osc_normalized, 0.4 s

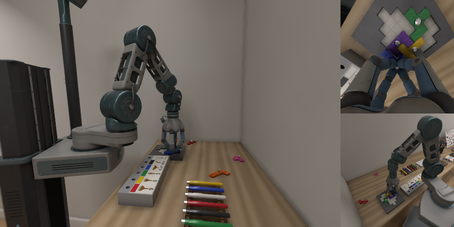R 418 92 51, 0 0 -100, 95 -31 0, 9, tips 0 -14 157, 14 0 157, 0 13 157, -14 0 157. Base. Camera 291 -711 340, 14 98 -13, 99 -14 -3

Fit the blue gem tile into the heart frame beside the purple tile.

[0.000, -0.003, -0.012, 0.000, 0.000, 0.014, 1.00, 0.000, 0.000, 0.000, 0.000, 0.000, 0.000, 0.000, 0.000, 0.000, 0.000, 0.000, 0.000, 0.000, 0.000, 0.000]
